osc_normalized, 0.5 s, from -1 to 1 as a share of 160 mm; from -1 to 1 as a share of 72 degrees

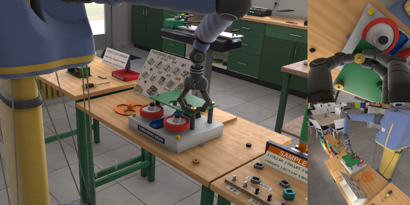R 545 -390 915, 0 0 -100, -55 84 0, 15, tips 0 -21 157, 15 17 159, -15 16 159. Base. Camera -515 -1518 1548, 55 75 -36, 81 -58 3

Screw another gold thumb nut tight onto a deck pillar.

[0.004, -0.007, 0.000, 0.002, -0.003, -0.677, 0.99, 0.000, 0.008, -0.007, 0.000, -0.006, -0.002, 0.000, 0.000, 0.000, 0.000, 0.000, 0.000]
